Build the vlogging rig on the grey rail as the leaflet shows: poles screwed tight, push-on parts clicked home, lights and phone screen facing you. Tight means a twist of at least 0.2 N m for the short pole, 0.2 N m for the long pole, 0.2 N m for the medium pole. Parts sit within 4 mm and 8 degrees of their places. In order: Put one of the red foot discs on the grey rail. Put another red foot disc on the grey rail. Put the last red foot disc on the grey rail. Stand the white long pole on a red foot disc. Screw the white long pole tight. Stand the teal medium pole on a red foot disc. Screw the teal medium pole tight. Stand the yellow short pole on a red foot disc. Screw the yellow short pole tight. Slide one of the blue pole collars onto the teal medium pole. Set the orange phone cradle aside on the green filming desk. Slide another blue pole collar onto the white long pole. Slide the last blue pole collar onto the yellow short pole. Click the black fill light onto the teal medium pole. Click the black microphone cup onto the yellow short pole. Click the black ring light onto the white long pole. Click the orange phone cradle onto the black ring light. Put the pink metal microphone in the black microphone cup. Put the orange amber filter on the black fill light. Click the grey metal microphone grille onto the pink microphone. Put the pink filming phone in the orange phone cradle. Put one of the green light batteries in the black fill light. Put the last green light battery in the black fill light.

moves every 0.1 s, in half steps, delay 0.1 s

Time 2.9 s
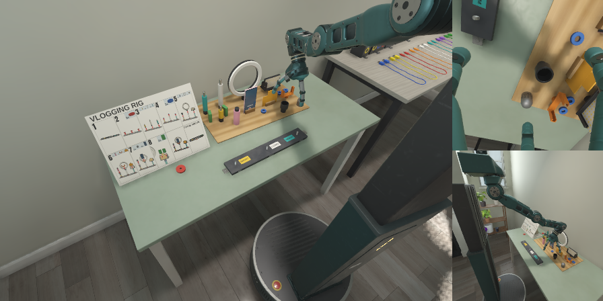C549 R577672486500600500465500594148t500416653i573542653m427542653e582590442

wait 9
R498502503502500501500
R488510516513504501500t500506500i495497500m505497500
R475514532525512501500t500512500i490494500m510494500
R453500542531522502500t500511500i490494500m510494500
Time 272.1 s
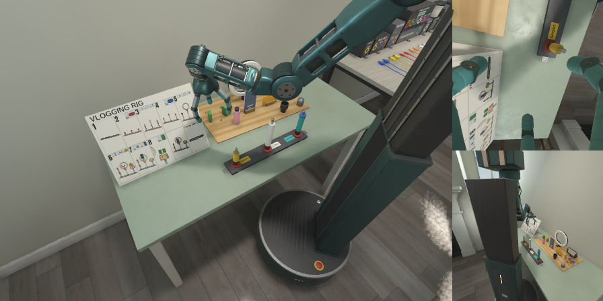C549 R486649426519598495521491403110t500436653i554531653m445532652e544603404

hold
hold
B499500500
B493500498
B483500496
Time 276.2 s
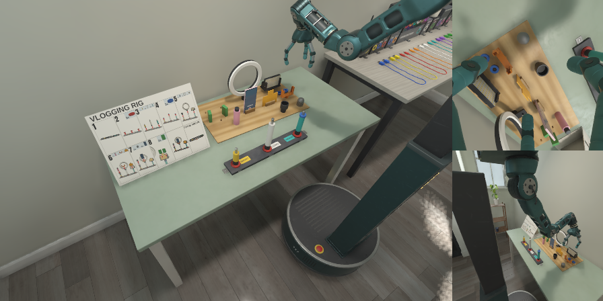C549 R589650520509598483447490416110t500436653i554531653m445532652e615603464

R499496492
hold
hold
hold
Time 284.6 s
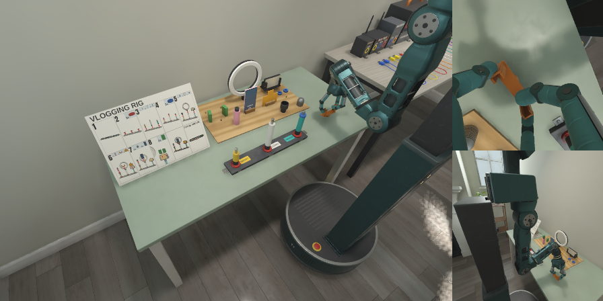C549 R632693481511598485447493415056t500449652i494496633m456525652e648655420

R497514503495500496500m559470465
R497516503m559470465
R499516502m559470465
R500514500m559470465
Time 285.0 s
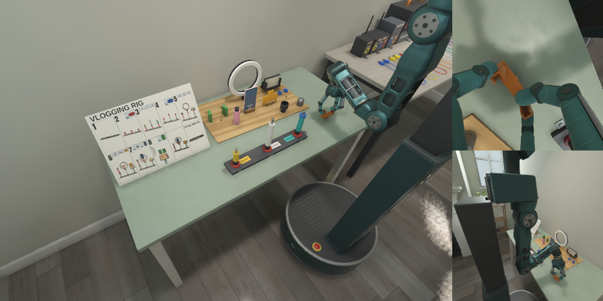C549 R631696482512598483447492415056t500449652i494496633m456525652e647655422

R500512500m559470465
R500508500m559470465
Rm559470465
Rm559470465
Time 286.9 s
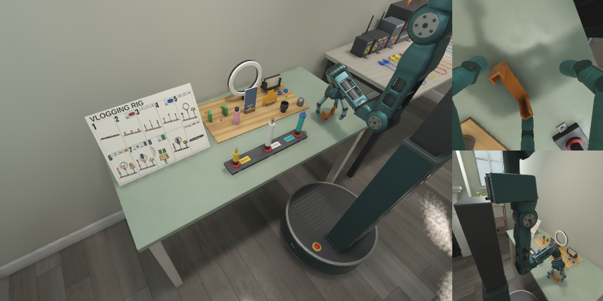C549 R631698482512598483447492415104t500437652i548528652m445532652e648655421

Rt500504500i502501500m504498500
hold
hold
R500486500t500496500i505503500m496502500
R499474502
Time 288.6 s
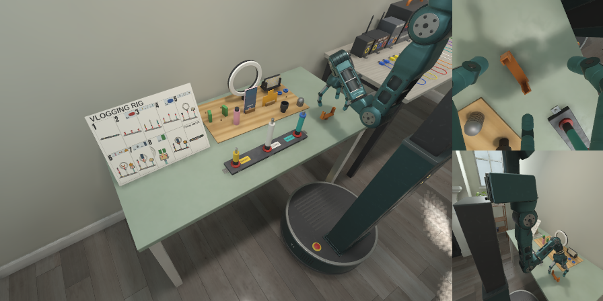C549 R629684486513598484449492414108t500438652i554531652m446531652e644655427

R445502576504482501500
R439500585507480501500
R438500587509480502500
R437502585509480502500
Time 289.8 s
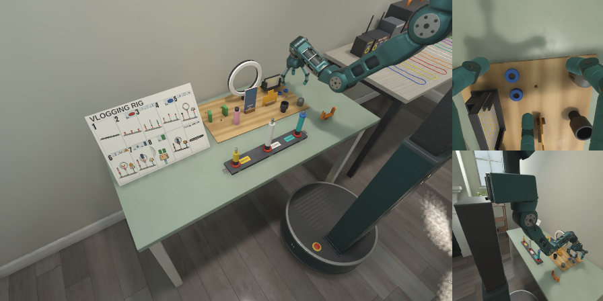C549 R590688540514599504491505401106t500439652i553531652m447531652e618640465

R490530518503496503500
R499520504
R502506501
hold
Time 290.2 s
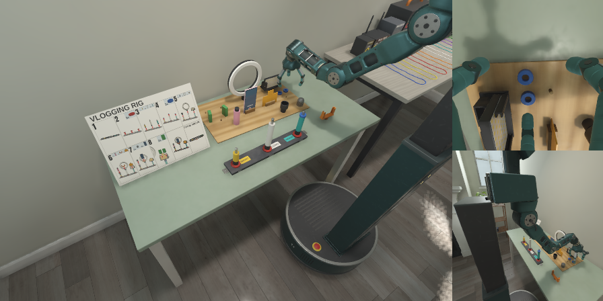C549 R588693544512599506494506400106t500439652i553531652m447531652e616638468

hold
R502516501
R500530503501498498500
R502534501
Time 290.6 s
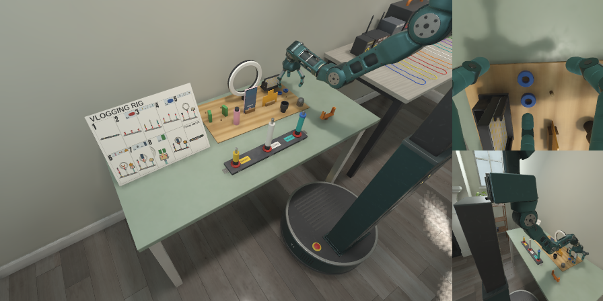C549 R588695544512599506494507400106t500439652i553531652m447531652e617638468

R502532501
R502526501
R502518501
R502512501
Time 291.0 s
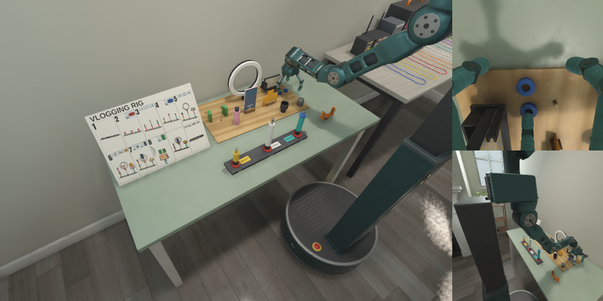C549 R588702544513599506495507400106t500439652i553531652m447531652e616637469

R503510500
R501506498
R501504493
R502502489
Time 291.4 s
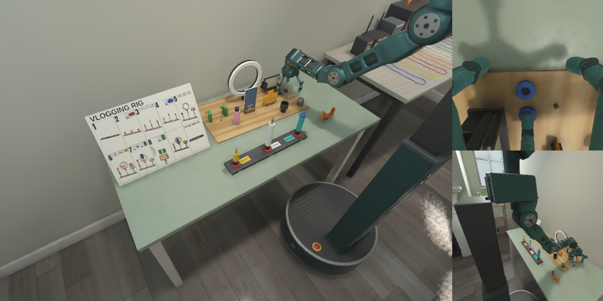C549 R589703544512599507494507400106t500439652i553531652m447530652e616637469

R502502486
R502502483
R503502479
R503502479m499501500
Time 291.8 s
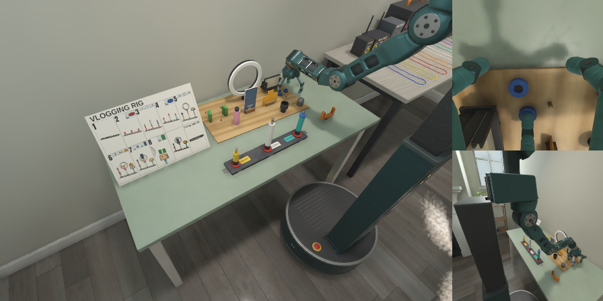C549 R589703541512599507494507400105t500439652i553531652m447530652e618639466

R503502479500500500500
R503502479
R503502479
R503502479
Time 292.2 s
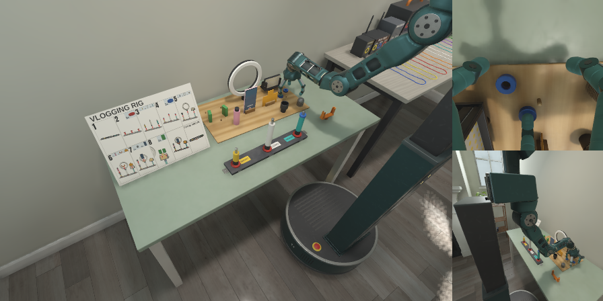C549 R590704536512599507494507400106t500439652i553531652m447531652e620642462

R503502479
R506502481
R507500482
R510500482
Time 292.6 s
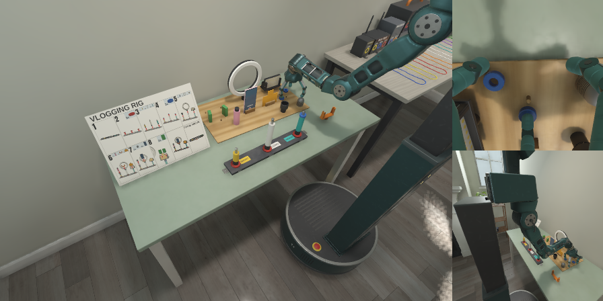C549 R591704532512599507494507400106t500439652i553531652m447531652e621645458

R513502485m499500501
R516502488
R518502492
R518502494
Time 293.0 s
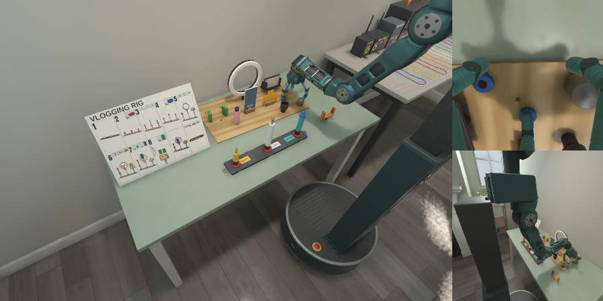C549 R593703529512599507494507400107t500439652i553531652m446531653e624647454

R517502499m501499500
R514502502
R510502501m502499500
R504502501
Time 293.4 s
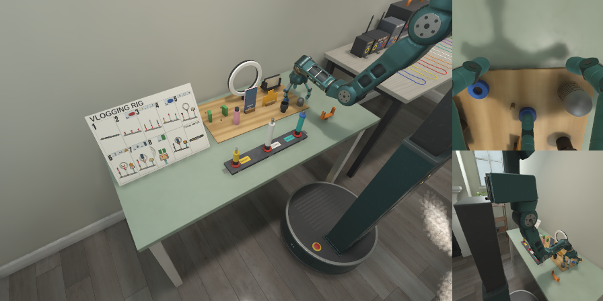C549 R597703528512599506494507400107t500439652i553531652m446531653e626648453

R502500501
R500494503m501499500
R499486502
R497480500
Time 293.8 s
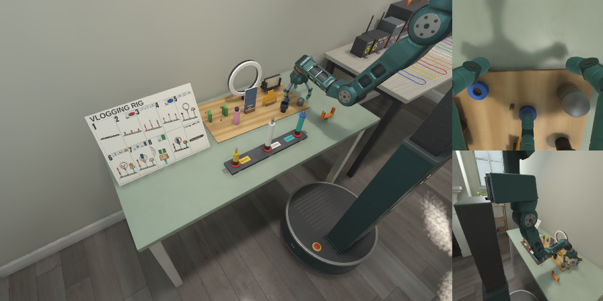C549 R597703528512599506494507400106t500439652i553531652m447531653e626648453

R498482499
Rm499500500
R500496500
hold
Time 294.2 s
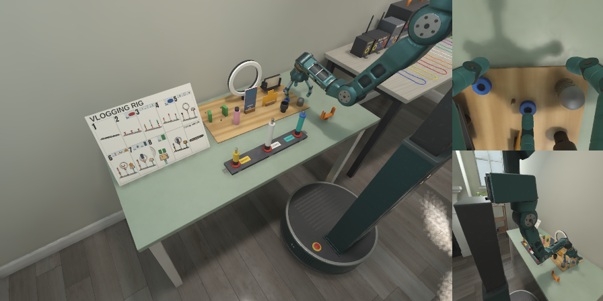C549 R597700528512599507494507400106t500439652i553531652m447530653e626648453

hold
R500490500
R498480499
R497476500
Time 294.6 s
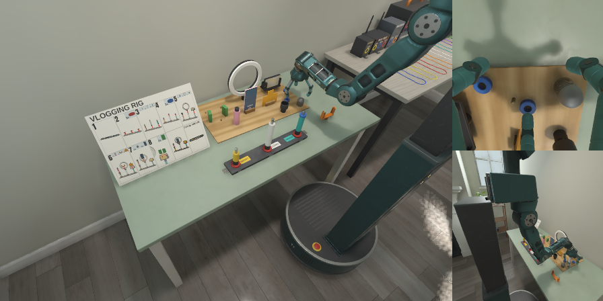C549 R597698528512599507494507400106t500439652i553531652m447531653e626648453

R498480499
R500488500
hold
hold
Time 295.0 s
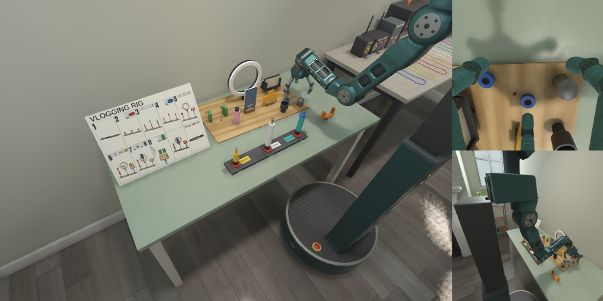C549 R596695528512599507494507400106t500439652i553531652m447531653e626648453

hold
Rt500499500i501501500m499501500
Rt500493501i506503501m494503501
Rt500485501i513507501m487507501
Rt500483501i517510500m483510500
Rt500485499i514508499m486508499
Rt500490499
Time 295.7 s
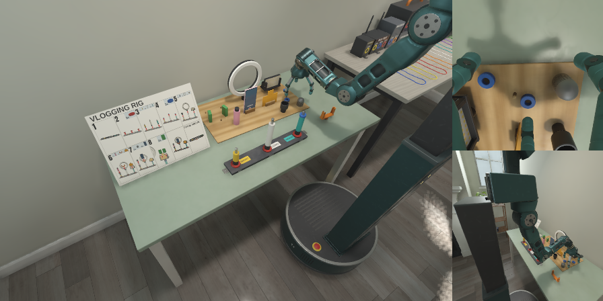C549 R596695528512599507494507400134t500425653i565538653m435538654e626648453

Rt500495499
hold
hold
R497502503t500511500i495497500m505497500
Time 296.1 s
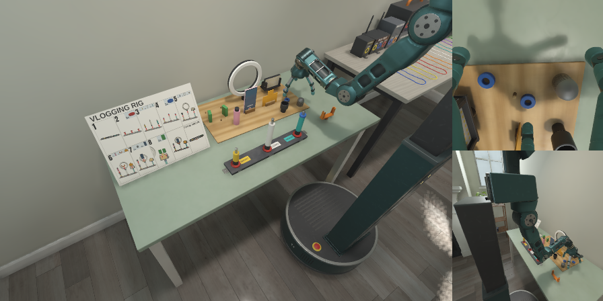C549 R596695528512599507494507400148t500415652i573542652m427542652e626648453

R498502506500498500500t500513500i490494500m510494500
R498502509t500512500i490494500m510494500
R498504509499498502500t500507500i490494500m510495500
R498506509499496502500t500505500i490494500m510494500
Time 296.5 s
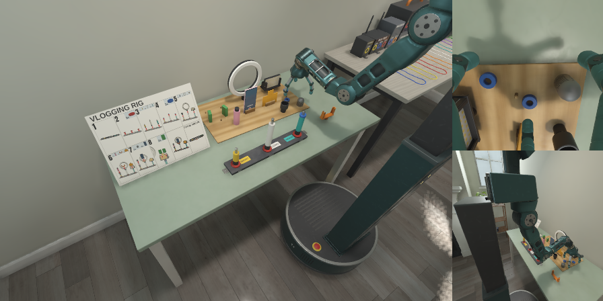C549 R596695529512599507495507400130t500428653i564537653m436537653e625647454

R496506510500496503500t500504500i490494500m510494500
R495504512500496503500t500505500i490494500m510494500
R497504513500494503500t500507500i490494500m510494500
R495504515499494502500t500508500i490494500m510494500
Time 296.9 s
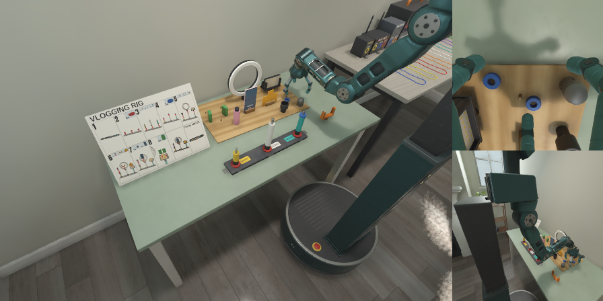C549 R595696532510599507499507400105t500435653i551529653m449529653e625647456

R494506513497496503500t500508500i490494500m510494500
R493506515499494504500t500508500i490494496m510494496
R493506515499494504500t500509500i490494492m510494492
R491504516499494504500t500509500i490494488m510494488
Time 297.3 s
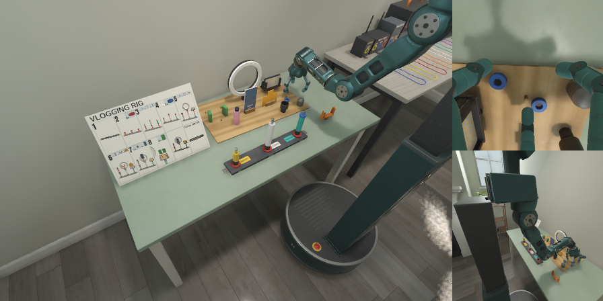C549 R594698535508600505502505400083t500444653i540523652m460523652e625646458

R491504513499494504500t500510499i489494488m511494488
R490504515499494504500t500512492i496498493m508495491
R488504514499494504500t500512488i497498495m503498495
R488502514499494504500t500512486i498499498m502499498
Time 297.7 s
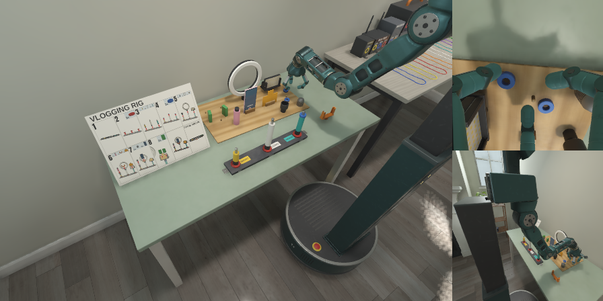C549 R591699538504600505507504400052t500459648i528516638m474515637e624644462

R488504511499494504500t500510493i501500500
R488504511500494506500t500508499i492495495m510494495
R489502509499494504500t500495504i498499500m501500500
R491504508499496504500t500499498
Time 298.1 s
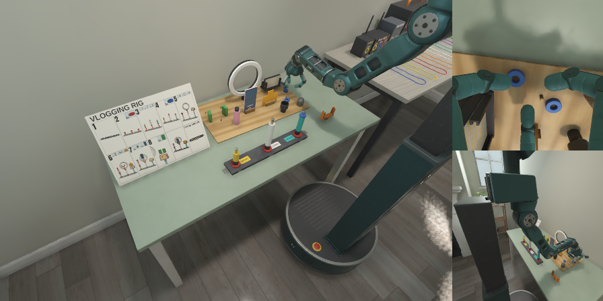C549 R589699541501600504511504401041t500471639i526515636m476514635e623643463

R491504508499496504500t500501496
R491506508t500506495i494496497m505497497
R491504508500498503500t500512493i483490489m517490489
R493506505500496503500t500501500i502501501m498501501
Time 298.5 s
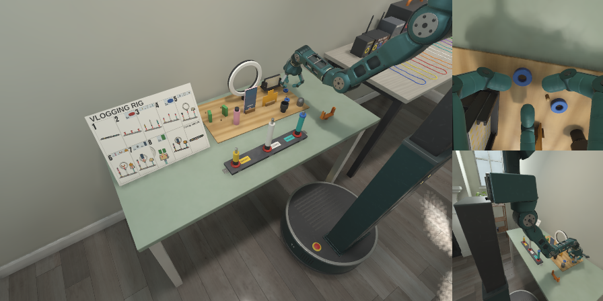C549 R587700542499600503514503401038t500471637i523513636m477513635e622641466

R495506503500496503500t500497501
R496506502t500494503
R499506502499500502500i505503502
R499506502
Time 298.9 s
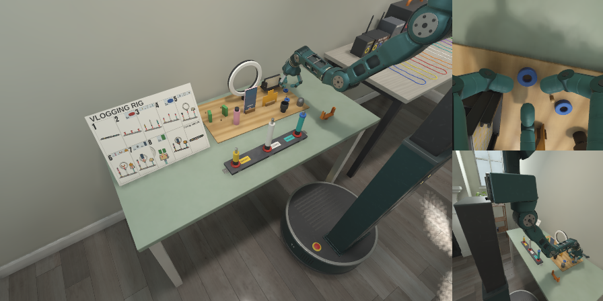C549 R585702543497600503516503401038t500472636i523513636m477513636e622641466

R499508502
R497508500
R500508500
R500508500
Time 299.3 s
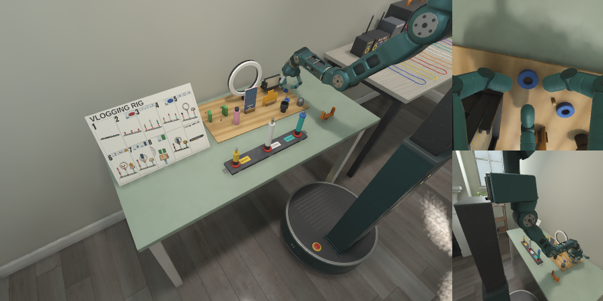C549 R585703543496600502516503401041t500471637i525514637m475514636e622640467

R500506500
hold
R500500500
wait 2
R500514500500498500500
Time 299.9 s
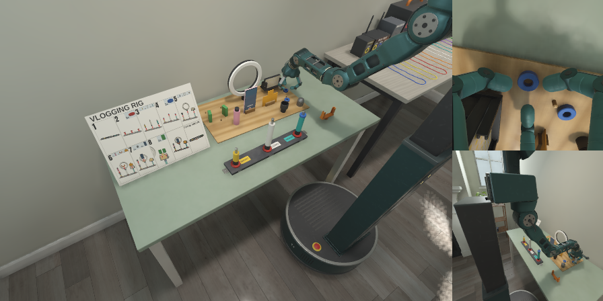C549 R585705543496600503516503401041t500471637i525514637m475514636e622640467

R502524501498496499500
R502522501
R500516500
R500514500
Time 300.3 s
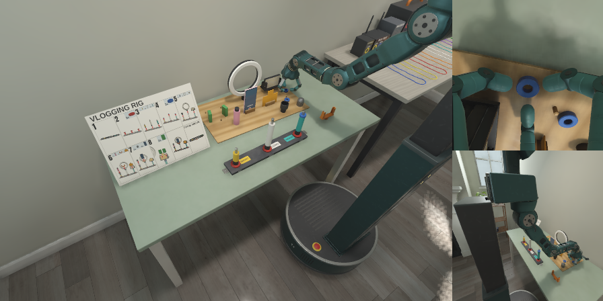C549 R585708544497600502518502402041t500471637i525514637m475514636e622639468

R500510500
R500506500
hold
hold
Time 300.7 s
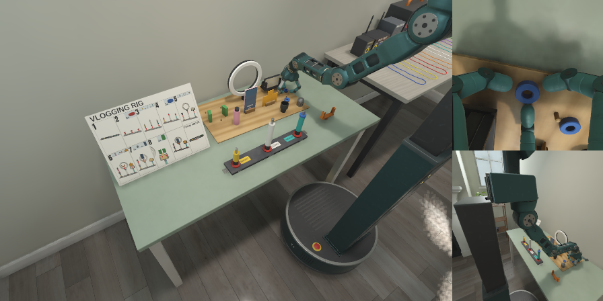C549 R585711544497600502518502402041t500471637i525514637m475514636e621639469

Rt500504500i498499500m502499500
Rt500506500i496497500m504498500
hold
Rt500504500i496497500m504498500
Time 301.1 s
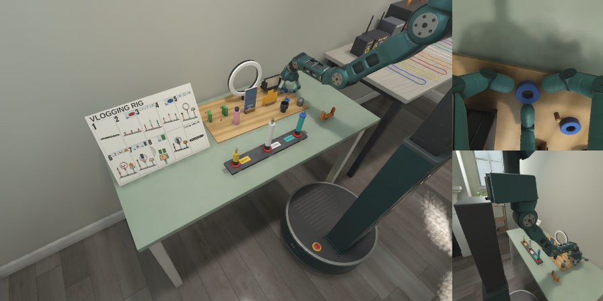C549 R585711544497600502518502402037t500474637i523514636m477514636e621639469

Rt500503500i496497500m504498500
Ri496498500m504498500
Rt500503500i496497500m504498500
Rt500499499i499500499m501500499
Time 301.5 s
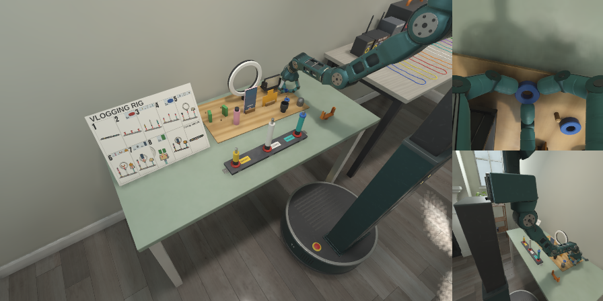C549 R585711544497600502518502402026t500479637i518511637m481511637e621639469

Rt500501498i497498498m503498498
Rt500502498i496498497m504498497
R500498500i495497498m505497498
R500492500
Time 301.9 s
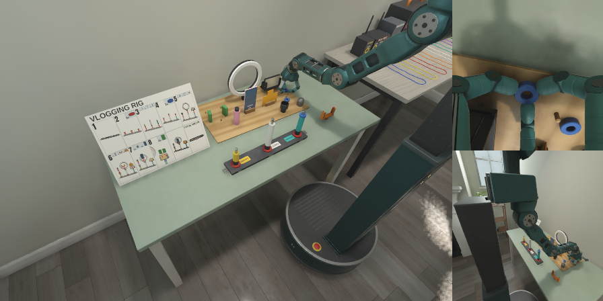C549 R585711544497600502518502402025t500479636i518510636m482510636e621639469

R500486500m504498498
R500484500
R501486498
R501492498
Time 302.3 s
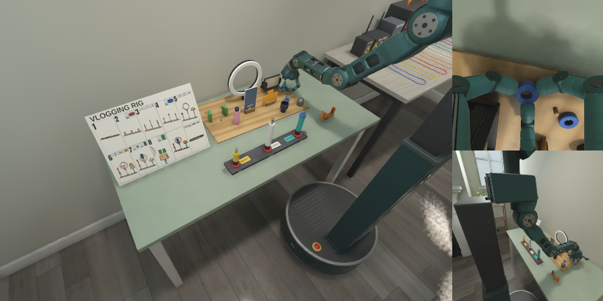C549 R585708544497600502518503402025t500479636i517510637m482510636e622639468

hold
hold
R504478490507504495500t500503498i495497496m505497497
R508454478511508491500t500506497i491494494m508494495
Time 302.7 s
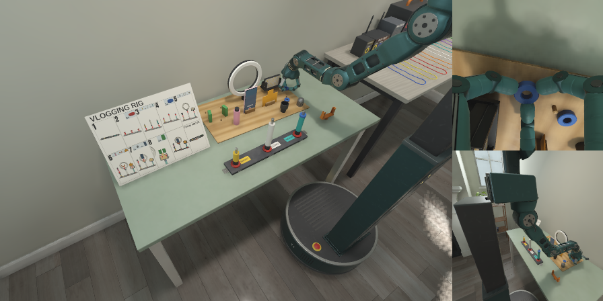C549 R585707543497600502517503402025t500479636i517510637m482510636e622640468

R500434466512508492500t500508496i489493492m511493493
R484424460512506492500i489493492m511493492
R459426456511500496500m511493492
R434436454507492501500i489493493m511493492
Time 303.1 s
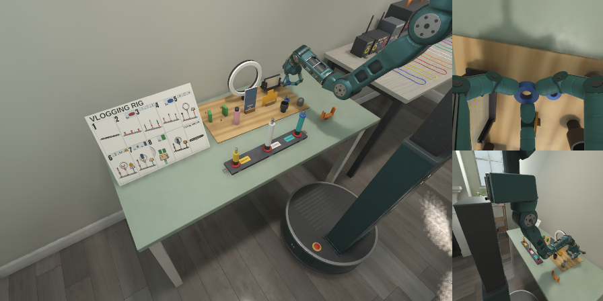C549 R584692536503599512513512402024t500479636i517510636m482510636e622645459

R421454448506486502500i489493493m511493492
R416470441503482503500i490493493m511493492
R417482434502478501500
R418486429501474498500
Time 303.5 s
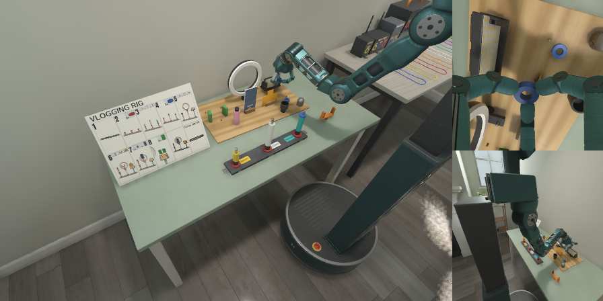C549 R567683524500599517524516404024t500479636i517510636m482510636e618645453

R431480424500470494500
R444470417497466492500
R462462412494464492500
R479460408494464492500i490493493m511492492
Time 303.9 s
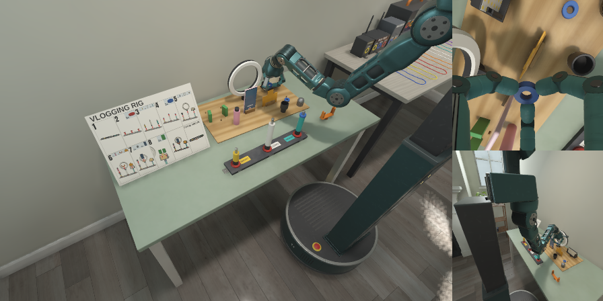C549 R552677506501599516546514413024t500479636i517510636m482510636e613645448

R492460406494464492500i490493493m511492492
R496458401492466493500i490493493m511492492
R496462398492470493500i490493493m511492492
R497466397494474495500i490493493m511492492
